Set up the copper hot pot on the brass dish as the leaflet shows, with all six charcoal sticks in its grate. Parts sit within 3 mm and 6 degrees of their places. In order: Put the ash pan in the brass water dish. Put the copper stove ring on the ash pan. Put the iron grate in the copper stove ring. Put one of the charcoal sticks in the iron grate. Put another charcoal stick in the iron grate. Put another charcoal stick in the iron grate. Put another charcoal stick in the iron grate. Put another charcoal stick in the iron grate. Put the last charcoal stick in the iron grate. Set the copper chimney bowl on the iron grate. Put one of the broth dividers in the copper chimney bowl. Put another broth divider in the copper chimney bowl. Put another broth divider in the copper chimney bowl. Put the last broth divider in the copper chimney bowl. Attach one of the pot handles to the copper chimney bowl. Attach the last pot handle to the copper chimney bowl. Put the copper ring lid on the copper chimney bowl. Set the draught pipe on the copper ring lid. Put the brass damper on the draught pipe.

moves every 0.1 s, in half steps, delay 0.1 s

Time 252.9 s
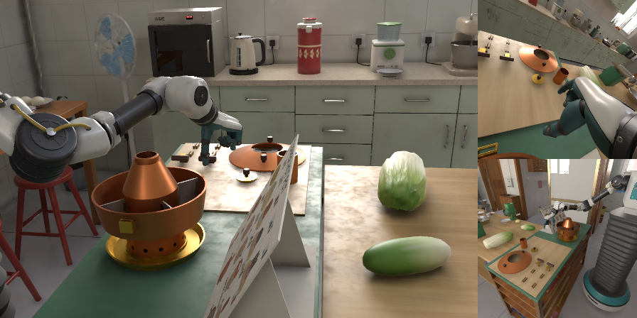C521 R485605522496598519571489570055t515499625i515594626m507544575r490540566l478539560e413569439

R486540525501544504500
R484544525501544502500
R486546523501542502500
R485542521501538502500
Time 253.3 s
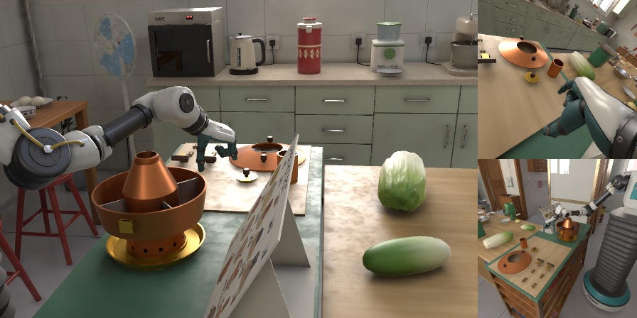C521 R483613527499598521588491547055t515499625i515594626m507544575r490540566l478539560e405577449

R486534516501530502500
R489522511500520500500
R493512504500510500500
hold
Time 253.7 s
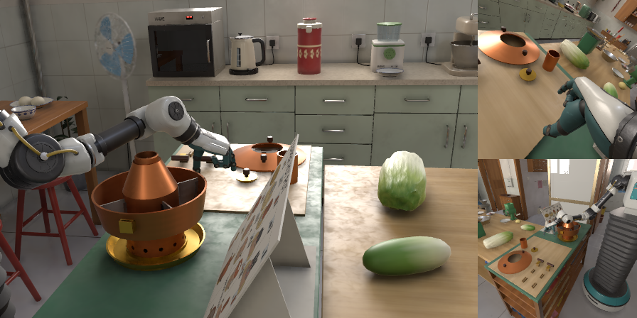C521 R481620531502598521596493528055t515499625i515594626m507544575r490540566l478539560e398582458

R499496498
hold
hold
hold
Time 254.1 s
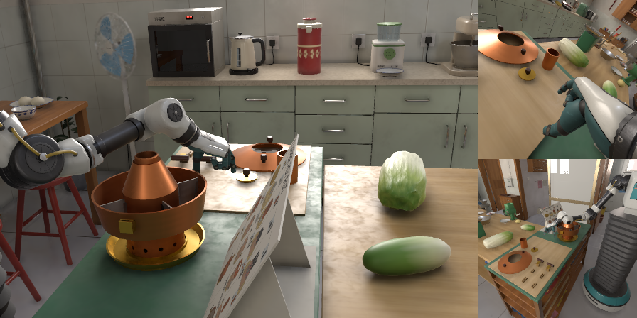C521 R481621531502598521596492526055t515499625i515594626m507544575r490540566l478539560e398582458

R498496499
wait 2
R498494499 B503501503
B510503510
B521506521
B531509530
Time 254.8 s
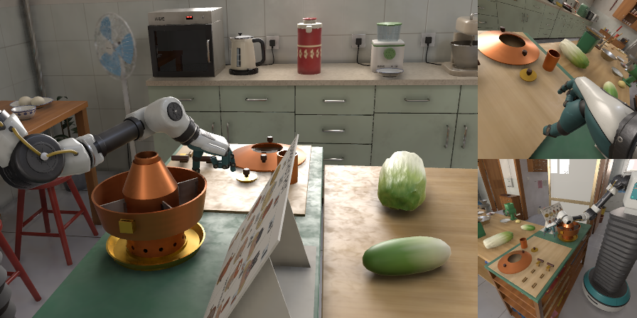C521 R481620533502598522596492527055t515499625i515594626m507544575r490540566l478539560e399582460

B539511537
R501502510 B541512540
B539512538
B533511533
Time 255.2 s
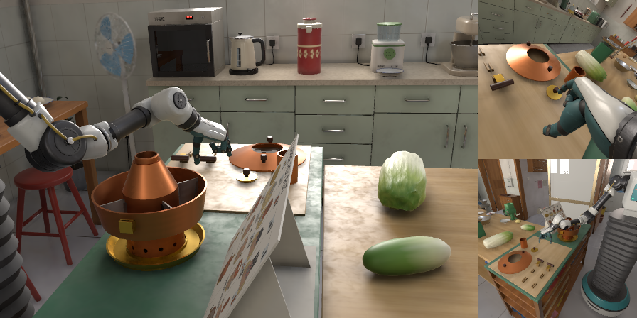C521 R477621565499598521593493536055t515499625i515594626m507544575r490540566l478539560e402582484

B524508524
B513504514
hold
R500496494500500500500
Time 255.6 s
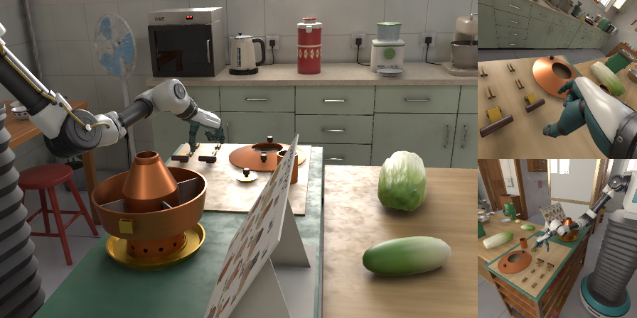C521 R472621588498598521590493543055t515499625i515594626m507544575r490540566l478539560e404582500

hold
hold
R496498507
hold
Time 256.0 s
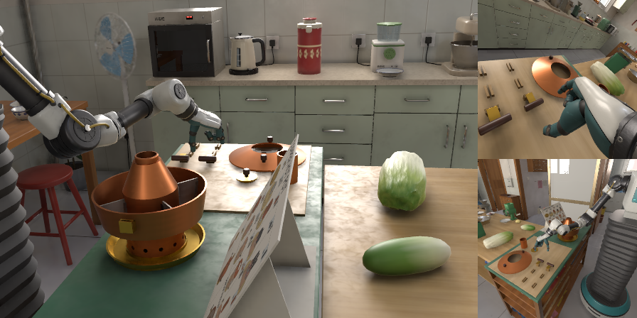C521 R472621586498598521590493543055t515499625i515594626m507544575r490540566l478539560e404582500

hold
hold
hold
R496498501500508500500
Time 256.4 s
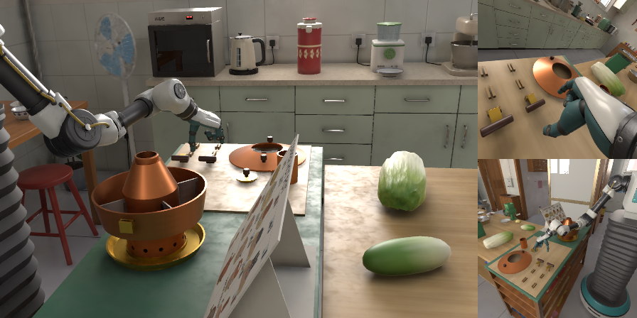C521 R472621587498598521590493543055t515499625i515594626m507544575r490540566l478539560e404582501

R494502508501516502500
R492504515501526504500
R492506517501532504500
R492508517501538504500
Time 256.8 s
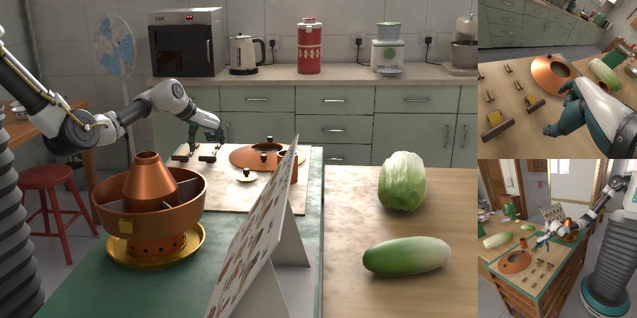C521 R472622588499598521593494535055t515499625i515594626m507544575r490540566l478539560e402582504

R491510519501540504500
R491510519501540504500
R492510517499538504500
R494510514499536504500
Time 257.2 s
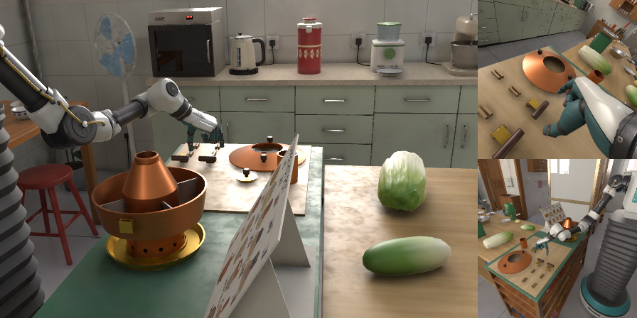C521 R471624592501598522599496510055t515499625i515594626m507544575r490540566l478539560e397581513

R493510512501534504500
R494508510501528504500
R495504505501520502500
R497500503500512500500
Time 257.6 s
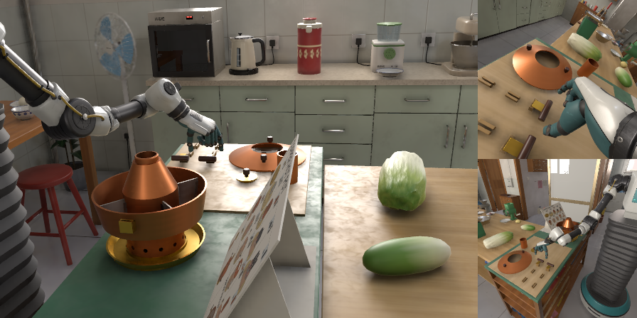C521 R470627595503598522599499488055t515499625i515594626m507544575r490540566l478539560e395578522

hold
hold
hold
R499518504t500504500i500496500
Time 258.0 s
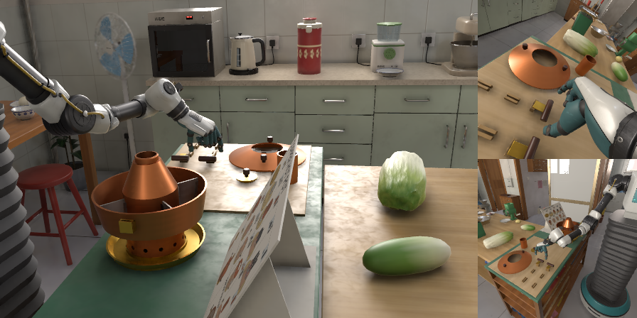C521 R470627595504598522599500483055t515499625i515594626m507544575r490540566l478539560e394577524

R501540510501500502500
R500544508t500504500i500496500
R499528504t500504500i500496500
R498512499t500504500i500496500
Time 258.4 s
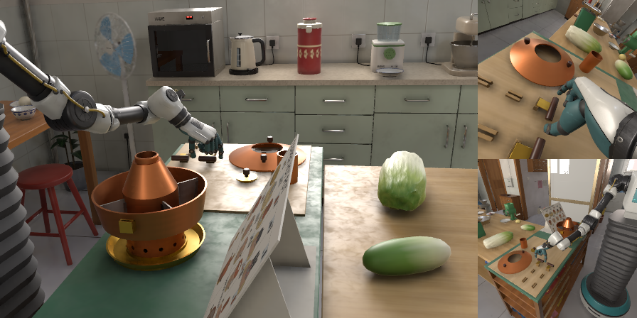C521 R470634597503598522599501483049t515503625i515590626m507544575r490540566l478539560e395575527

Rt500504500i500496500
Rt500504500i500496500
Rt500504500i500496500
Ri500496500
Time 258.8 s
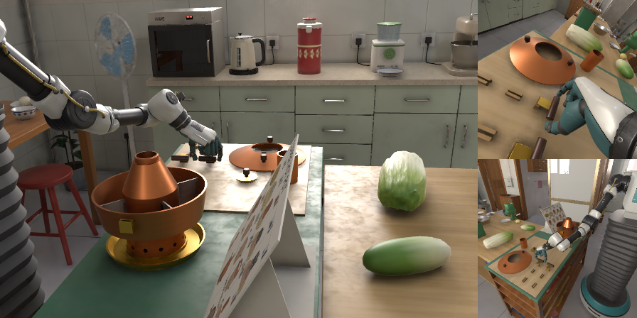C521 R470635597503598522599501483041t515508625i515585626m507544575r490540566l478539560e395575527

Rt500503500i500496500
Rt500503500i500495500
Rt500503500i500495500
Rt500499500i499500500
R498494499t500507499i500493499m500500499r500500499l501500499
R498490499t501517498i502484497m500500497r500500497l501500497
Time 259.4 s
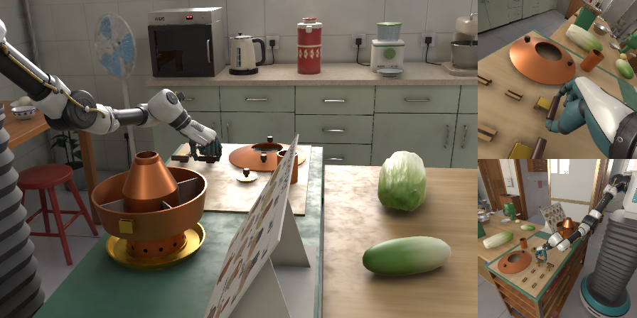C521 R470635597503598522599501483036t515511625i515580626m507544575r490540566l478539560e395575527

R498482499t502524496i503477495
R498470499t501522497i502478496m500500497r500500497
R498458499t501525496i502476495m500500497r500500497l500500498
R497448497498498501500m500500497r500500497l501500498
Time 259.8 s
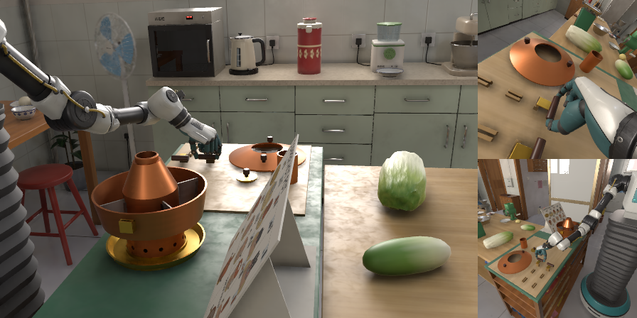C521 R470633597503598522599501483033t515513624i516578625m507544572r490540563l479539557e395575526

R496440495498496501500m500500497r500500497l501501498
R494424485500492500500m500500497r500500497l500501498
R491410476500492500500
R488396464500490500500m500500497r500501497l500500498
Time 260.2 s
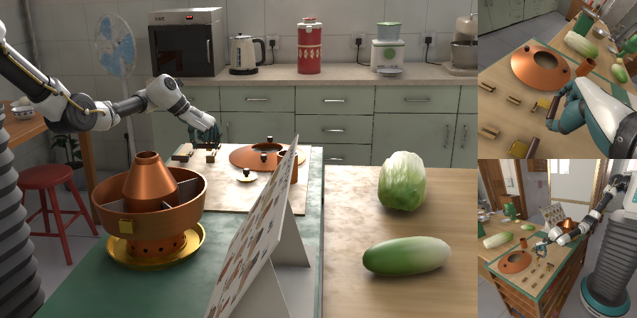C521 R470623596503598521599501485033t515513624i515578625m507544568r490540560l479540554e395577524

R484388459498490499500
R481392455498490501500m500500497l500501498
R481396455498492501500
R483414461498492501500m500501498r499501499
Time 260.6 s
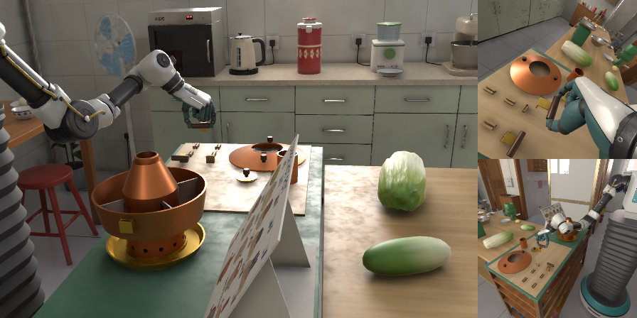C521 R467603589502598521600500491033t515513624i515578625m507544565r490541557l479541552e398579516

R487434468498492501500
R491462482
Rr500502499
hold
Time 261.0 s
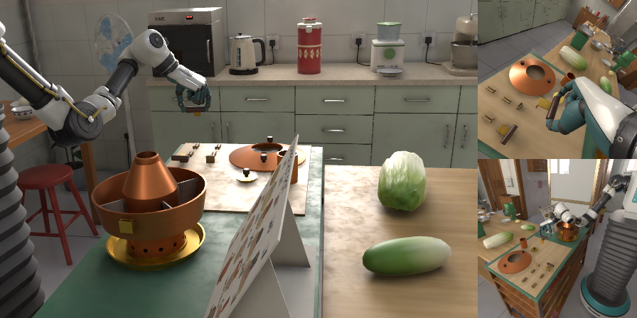C521 R465591582501598521600500496034t515513624i515578625m507545563r490541557l478541551e402579512

hold
hold
B498499497
B491497487
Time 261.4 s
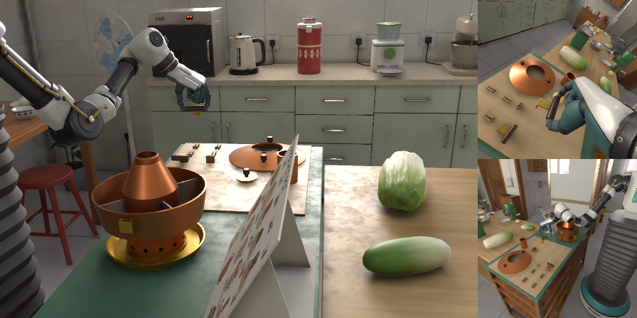C521 R465590582500598520600501496034t515513624i515578625m507545563r490543556l478541551e402579512

B480494472
B470492456
B461490444
B453488434
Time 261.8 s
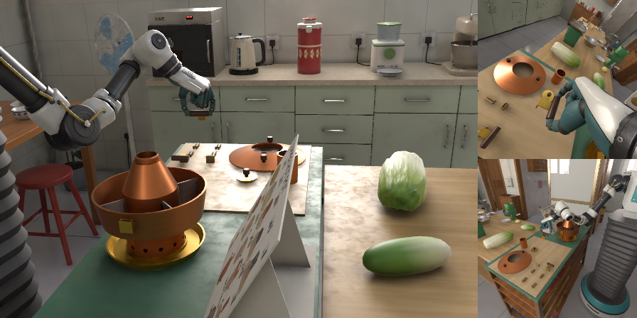C521 R471591566502598520599501489034t515513624i515578625m507545563r490543556l478541551e403579498

B448486427
B447486424
B446487423
B448488426
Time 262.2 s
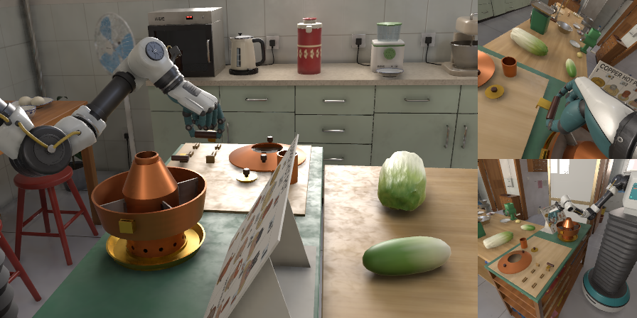C521 R478590512506598520595501469034t515513624i515578625m507545563r490543556l478541551e399579460

R495494505499500498500 B453489432
B461490442
B469491455
B479494470
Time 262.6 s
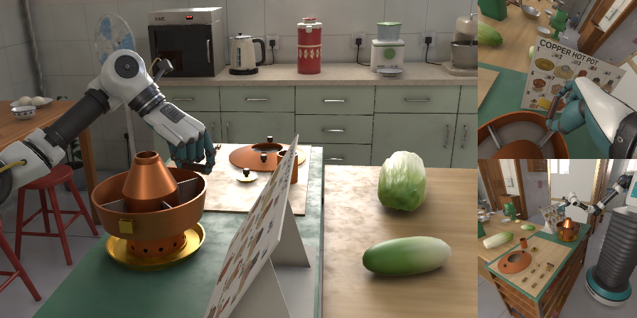C521 R475590461510598518588500452034t515513624i515578625m507545563r490543556l478541551e387579427

B490497485
hold
R502500508
hold
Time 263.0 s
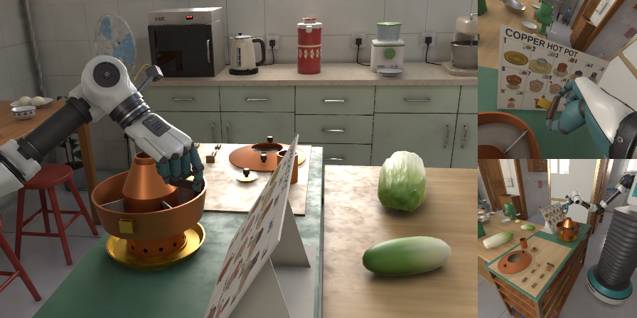C521 R472590446511598518585500447034t515513624i515578625m507545563r490543556l478541551e383579418

hold
hold
hold
hold
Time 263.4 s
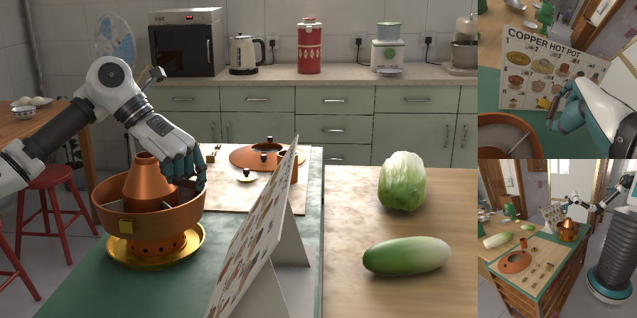C521 R473590447511598517585500447034t515513624i515578625m507545563r490543556l478541551e383579417

hold
R479498500500494500500
R455500494500486500500
R426504488500478500500
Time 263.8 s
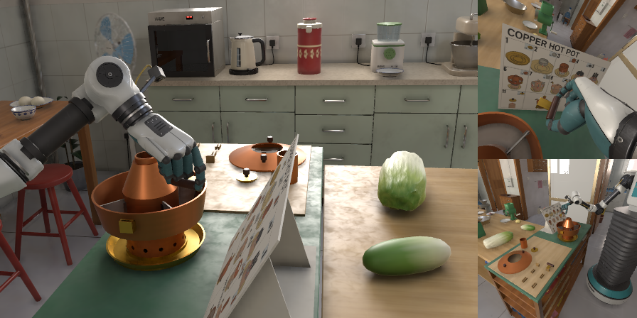C521 R472590447511598518585500448034t515513624i515578625m507545563r490543556l478541551e383579416

R408504484500474500500
R398508483500470500500
R398514483502468499500
R406526485502468501500
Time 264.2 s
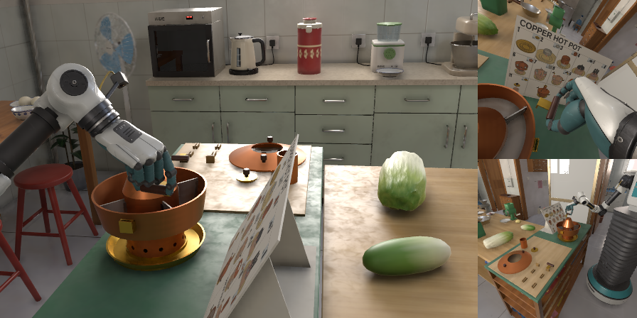C521 R457592444508598519592500462034t515513624i515578625m507545563r490543556l478541551e373585403

R422536489501470502500
R449542496501478502500
R473540499
R492524502
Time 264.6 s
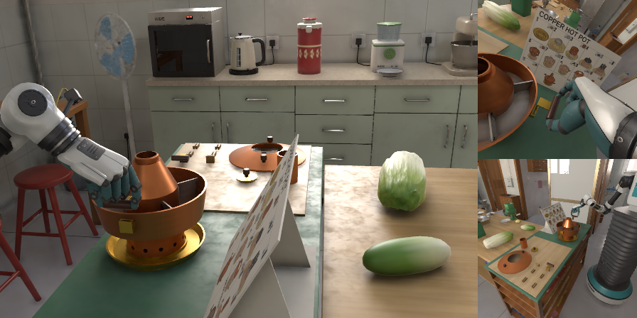C521 R442598441504598520598500480034t515513624i515578625m507545563r490543556l478541551e362585387

hold
hold
R499498502
hold
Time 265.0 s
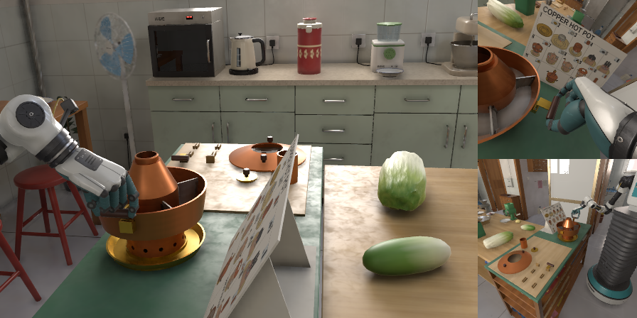C521 R441602442504598521598500481034t515513624i515578625m507545563r490543556l478541551e360586386

R498500501
R499502498
R499506496
R499506498
R501508502
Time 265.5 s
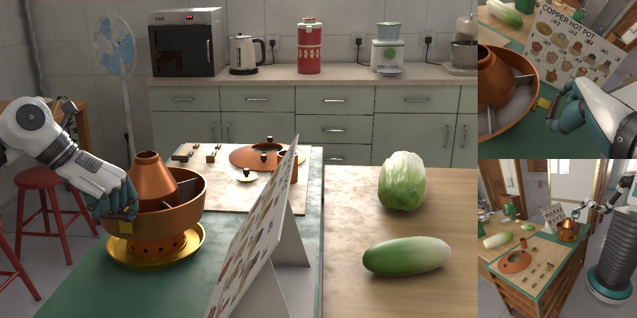C521 R441603441503598521598501481034t515513624i515578625m507545563r490543556l478541551e360585385

R499508504
R499510504
R499510504
R499510502
